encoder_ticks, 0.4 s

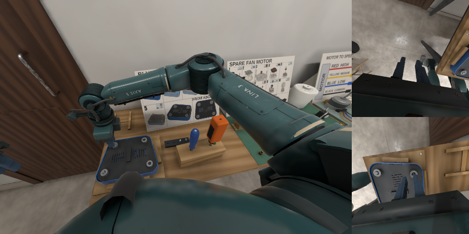R joints 93 -3 -100 80 -85 71 -6, 427 128 104, 2 16 -99, 100 -5 1, 17. L joints 118 78 -121 108 94 -85 -158, 399 402 145, 0 1 -100, -12 -99 -1, 27. Torso joints 352. Base. Head -19 46. Camera 106 -27 501, 66 -23 -72, -33 -94 0
3105,2019,905,2953,1081,2852,1980,17,3394,2932,671,3282,3120,1077,248,27,352,0,0,2048,1828,2569

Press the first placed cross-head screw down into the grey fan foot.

3104,2027,907,2945,1080,2849,1967,17,3394,2932,671,3282,3120,1077,248,27,352,0,0,2048,1829,2568
